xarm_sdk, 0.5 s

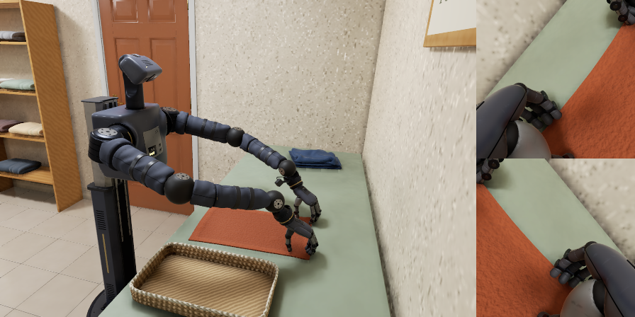R 742 -114 17, 0 0 -100, 94 33 0, 47, tips 15 15 124, 21 77 125, 4 76 125, -13 78 121, -27 80 109. L 744 108 17, 0 0 -100, -93 36 0, 47, tips 15 -15 125, 22 -77 125, 4 -77 125, -13 -78 122, -27 -80 109. Base. Camera 785 -1121 691, -25 91 -33, 96 27 2
right.set_servo_cartesian([742.1, -113.7, 16.9, 180.0, 0.0, 109.4])
right.set_gripper_position(418)
right.move_thumb(14.9, 14.6, 124.1)
right.move_index(21.2, 77.2, 125.1)
right.move_middle(3.9, 76.4, 125.1)
right.move_ring(-12.7, 78.4, 121.3)
right.move_little(-27.3, 80.1, 109.1)
left.set_servo_cartesian([744.0, 107.9, 17.2, -180.0, 0.0, -110.9])
left.set_gripper_position(418)
left.move_thumb(15.2, -14.8, 124.8)
left.move_index(21.6, -76.6, 125.4)
left.move_middle(4.3, -77.3, 125.1)
left.move_ring(-12.7, -78.3, 121.6)
left.move_little(-27.2, -79.9, 109.4)
base.move(0.0, 0.0, 0.0)

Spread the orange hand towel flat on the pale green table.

right.set_servo_cartesian([739.3, -114.7, 14.3, 180.1, 0.1, 109.3])
right.move_thumb(14.9, 15.9, 124.0)
right.move_index(21.2, 77.8, 125.6)
right.move_middle(3.9, 78.3, 125.4)
right.move_little(-27.6, 79.8, 109.5)
left.set_servo_cartesian([741.5, 108.5, 15.4, -180.0, 0.2, -110.9])
left.set_gripper_position(415)
left.move_thumb(15.4, -16.4, 125.0)
left.move_index(20.7, -78.6, 125.4)
left.move_middle(3.4, -78.1, 125.4)
left.move_little(-27.1, -80.1, 109.4)
base.move(2.7, 0.0, 0.0)
